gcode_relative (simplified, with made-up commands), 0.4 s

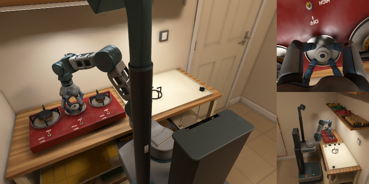R 518 322 89, 0 0 -100, 83 56 0, 62, tips 0 -40 157, 41 0 157, 0 41 157, -41 0 157. Base. Camera -341 304 711, 74 -35 -57, -45 -89 -3

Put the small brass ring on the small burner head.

G91 G1 X-3.5 Y-7.4 Z28.7 A0.0 B0.0 C0.8 S63.5
